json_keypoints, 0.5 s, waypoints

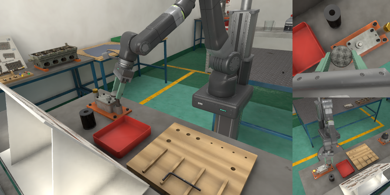R 597 -263 111, 37 -19 -91, -45 -89 0, 54. Base. Camera 1056 329 465, -65 -60 -46, -65 76 -7
{"arm": {"points": [552.1, -240.8, 220.5, 613.2, -230.0, 111.3, 579.9, -296.5, 111.4]}, "base": [0.0, 0.0, 0.000]}

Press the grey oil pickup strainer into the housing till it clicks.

{"arm": {"points": [552.6, -240.7, 220.8, 617.2, -222.7, 111.4, 576.7, -303.6, 111.6]}, "base": [-0.2, 0.0, 0.000]}
